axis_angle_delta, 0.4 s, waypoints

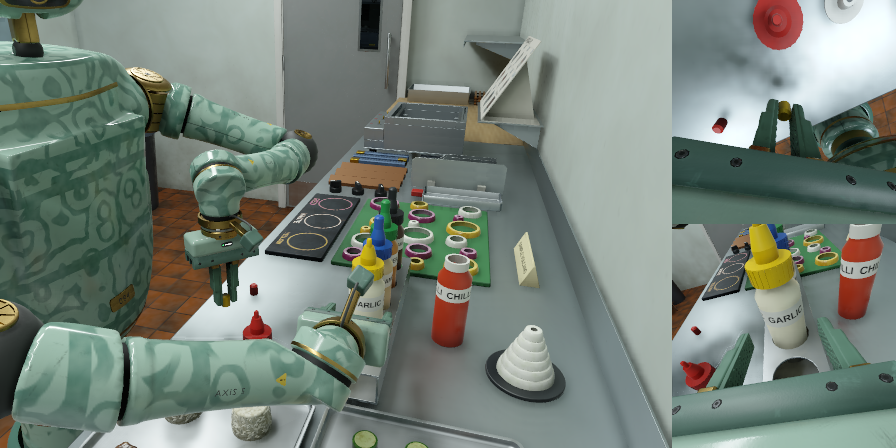R 551 -4 986, -1 95 -30, 100 0 -1, 72. L 303 68 934, 0 -1 -100, -68 -73 1, 14. Base. Camera 666 -598 1387, -23 89 -39, 97 26 2

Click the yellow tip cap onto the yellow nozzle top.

right position: 0.0 0.0 0.0
left position: 11.3 -0.7 9.9; rotation: 0.01 0.02 1.00 27.2; gripper: 0.6
base: 0.0 0.0 0.0
